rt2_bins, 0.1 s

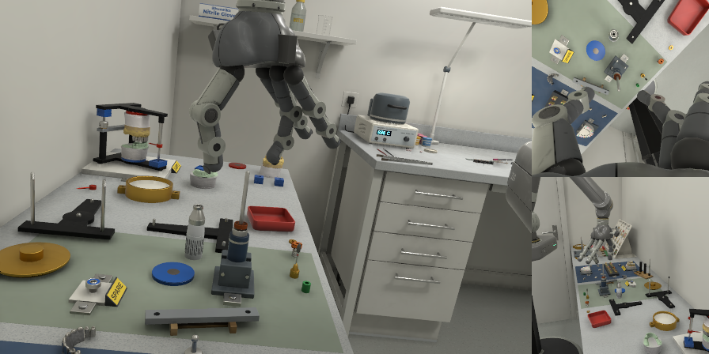R 480 -34 1061, -4 -6 -100, -55 -83 7, 75, tips 0 -58 176, 30 125 157, 0 40 178, -30 125 157. Camera 293 502 1181, 28 -92 -26, -94 -32 13

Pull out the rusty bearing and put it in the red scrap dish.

0 128 128 128 128 128 128 162 128 129 128 128 128 128 128 125 128 128 128 128
